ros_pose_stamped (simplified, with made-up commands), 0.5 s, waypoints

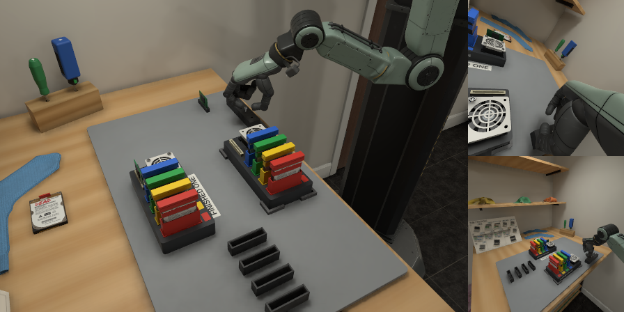R 360 -285 78, 2 -3 -100, 41 -91 4, 9, tips 22 36 129, 23 77 131, 8 52 89, -13 48 79. Base. Camera 1049 238 649, -58 -48 -65, -64 77 0
pose: {position: {x: 0.3603, y: -0.2853, z: 0.0782}, orientation: {x: 0.977, y: 0.211, z: 0.006, w: 0.017}}
gripper: {position: 0.0093}
thumb: {thumb_x: 0.0221, thumb_y: 0.0361, thumb_z: 0.1286}
index: {index_x: 0.0235, index_y: 0.0768, index_z: 0.1308}
middle: {middle_x: 0.0079, middle_y: 0.0521, middle_z: 0.0893}
ring: {ring_x: -0.0132, ring_y: 0.0482, ring_z: 0.0792}
base: {forward: 0.0000, left: 0.0000, turn_left: 0.000}

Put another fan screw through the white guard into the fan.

pose: {position: {x: 0.3188, y: -0.3234, z: 0.0382}, orientation: {x: 0.998, y: 0.065, z: 0.002, w: 0.025}}
gripper: {position: 0.0094}
thumb: {thumb_x: 0.0220, thumb_y: 0.0354, thumb_z: 0.1288}
index: {index_x: 0.0235, index_y: 0.0764, index_z: 0.1308}
middle: {middle_x: 0.0078, middle_y: 0.0522, middle_z: 0.0896}
ring: {ring_x: -0.0132, ring_y: 0.0483, ring_z: 0.0793}
base: {forward: 0.0001, left: 0.0000, turn_left: 0.000}
